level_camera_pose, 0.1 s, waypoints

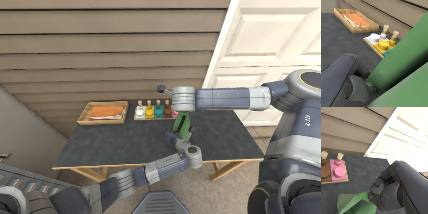R 123 396 364, 1 99 17, 59 -14 79, 0, tips 15 40 123, 16 56 125, 7 45 63, -10 43 56, -22 42 51. L 82 587 358, 24 64 73, 95 0 -31, 0, tips 7 -42 124, 17 -49 125, 6 -45 63, -10 -43 56, -22 -42 51. Base. Camera 672, 0 72 70, 100 0 0
R531599341501599517559486579000t500500500i500500500m500500500r500500500l500500500 L521647340524564573595500469000t500500500i500500500m500500500r500500500l500500500 B500500500

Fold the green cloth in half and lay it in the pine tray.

Rt502515493i503483493m500499501l501499500 L521647340525564573595500468001t510484495i503516493r500501500l501501500
